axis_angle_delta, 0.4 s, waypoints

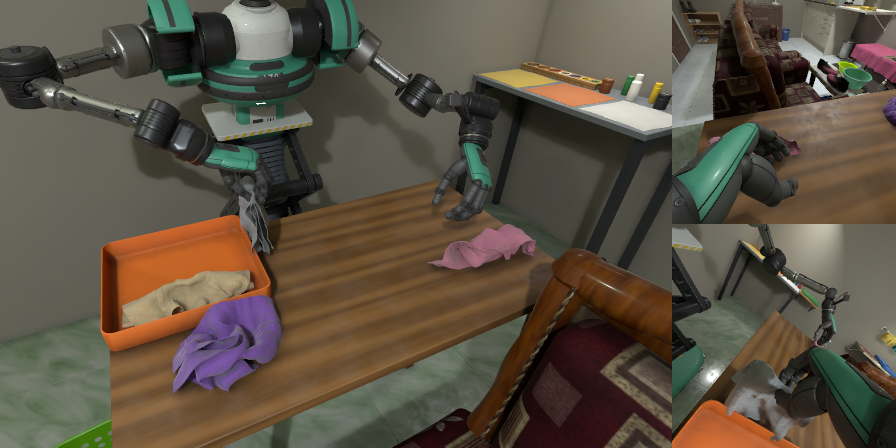R 443 -160 131, 2 19 -98, 3 98 19, 2, tips 16 41 122, 21 58 125, 4 59 124, -13 56 122, -27 57 109. L 611 193 101, -12 -58 -81, -99 0 15, 32, tips 15 -23 124, 21 -70 126, 4 -70 125, -13 -70 122, -28 -73 109. Base. Camera 1140 -333 541, -73 38 -56, 46 89 1

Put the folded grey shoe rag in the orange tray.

right position: -1.0 -13.2 -8.1; rotation: 1.00 -0.01 0.01 18.6; gripper: 0.0; thumb: 0.0 0.5 -0.2; index: 0.0 -0.5 -0.2; middle: 0.0 0.0 0.0; ring: 0.0 0.0 0.0; little: 0.0 0.1 0.0
left position: 0.0 0.0 0.0; gripper: 3.2; thumb: 0.0 0.0 0.0; index: 0.0 0.0 0.0; middle: 0.0 0.0 0.0; ring: 0.0 0.0 0.0; little: 0.0 0.0 0.0
base: 0.0 0.0 0.0
